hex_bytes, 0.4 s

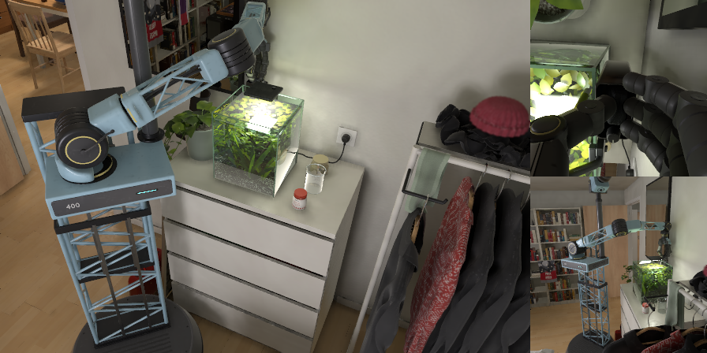R -8 800 1701, -1 100 0, 40 0 92, 7, tips 0 -15 175, 30 13 177, 0 16 179, -30 14 178. Camera 1159, 3 62 78, 100 -5 0

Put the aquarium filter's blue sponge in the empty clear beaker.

7FB7F86B3800800800F83800800800800800800800800800800800800
